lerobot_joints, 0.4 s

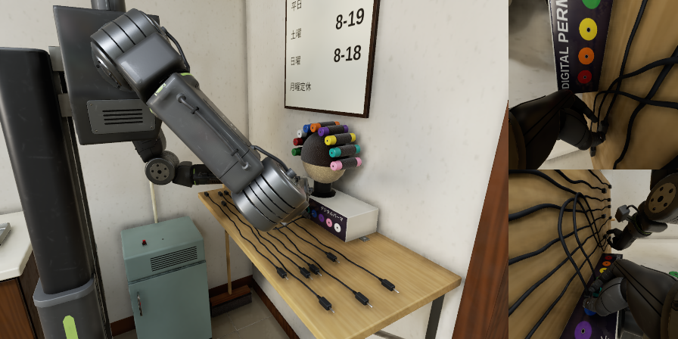R joints 34 32 -68 85 40 -20 -51, 554 -38 36, 68 0 -73, -1 100 0, 2, tips 12 29 105, 13 49 106, 6 38 53, -9 36 47, -19 35 43. L joints 11 -1 -23 80 -50 -70 18, 534 204 24, -1 68 -73, -100 -1 0, 9, tips 12 -24 105, 13 -54 105, 5 -37 62, -8 -34 56, -18 -33 50. Torso joints 881. Base. Camera 43 -704 444, 43 86 -29, 89 -45 -2
{"right_j1.pos": 34.3, "right_j2.pos": 31.7, "right_j3.pos": -68.0, "right_j4.pos": 85.4, "right_j5.pos": 39.9, "right_j6.pos": -20.4, "right_j7.pos": -51.4, "right_grip.pos": 2, "right_thumb_x.pos": 11.5, "right_thumb_y.pos": 28.9, "right_thumb_z.pos": 104.8, "right_index_x.pos": 13.4, "right_index_y.pos": 49.2, "right_index_z.pos": 105.9, "right_middle_x.pos": 5.8, "right_middle_y.pos": 37.6, "right_middle_z.pos": 53.2, "right_ring_x.pos": -8.5, "right_ring_y.pos": 35.7, "right_ring_z.pos": 46.9, "right_little_x.pos": -18.5, "right_little_y.pos": 34.9, "right_little_z.pos": 42.6, "left_j1.pos": 10.6, "left_j2.pos": -1.3, "left_j3.pos": -23.3, "left_j4.pos": 80.2, "left_j5.pos": -49.9, "left_j6.pos": -70.5, "left_j7.pos": 18.0, "left_grip.pos": 11, "left_thumb_x.pos": 12.5, "left_thumb_y.pos": -23.7, "left_thumb_z.pos": 104.7, "left_index_x.pos": 12.7, "left_index_y.pos": -54.4, "left_index_z.pos": 105.5, "left_middle_x.pos": 5.3, "left_middle_y.pos": -36.5, "left_middle_z.pos": 62.4, "left_ring_x.pos": -8.5, "left_ring_y.pos": -33.7, "left_ring_z.pos": 55.6, "left_little_x.pos": -18.0, "left_little_y.pos": -32.5, "left_little_z.pos": 50.2, "t1.pos": 881.4, "forward.pos": 0.0, "left.pos": 0.0, "turn_left.pos": 0.0}

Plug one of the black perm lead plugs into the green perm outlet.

{"right_j1.pos": 36.0, "right_j2.pos": 31.1, "right_j3.pos": -69.3, "right_j4.pos": 83.5, "right_j5.pos": 42.0, "right_j6.pos": -19.7, "right_j7.pos": -52.3, "right_grip.pos": 0, "right_thumb_x.pos": 12.8, "right_thumb_y.pos": 41.9, "right_thumb_z.pos": 100.7, "right_index_x.pos": 15.9, "right_index_y.pos": 36.0, "right_index_z.pos": 101.0, "right_middle_x.pos": 5.7, "right_middle_y.pos": 37.1, "right_middle_z.pos": 53.4, "right_ring_x.pos": -8.6, "right_ring_y.pos": 35.8, "right_ring_z.pos": 46.8, "right_little_x.pos": -18.1, "right_little_y.pos": 34.9, "right_little_z.pos": 43.3, "left_j1.pos": 10.7, "left_j2.pos": -1.3, "left_j3.pos": -23.3, "left_j4.pos": 77.9, "left_j5.pos": -50.2, "left_j6.pos": -68.9, "left_j7.pos": 19.7, "left_grip.pos": 12, "left_thumb_x.pos": 12.5, "left_thumb_y.pos": -23.5, "left_thumb_z.pos": 105.0, "left_index_x.pos": 12.5, "left_index_y.pos": -54.9, "left_index_z.pos": 105.5, "left_middle_x.pos": 5.2, "left_middle_y.pos": -36.4, "left_middle_z.pos": 62.4, "left_ring_x.pos": -8.5, "left_ring_y.pos": -33.8, "left_ring_z.pos": 54.8, "left_little_x.pos": -17.7, "left_little_y.pos": -32.5, "left_little_z.pos": 50.3, "t1.pos": 881.4, "forward.pos": 0.0, "left.pos": 0.1, "turn_left.pos": 0.0}
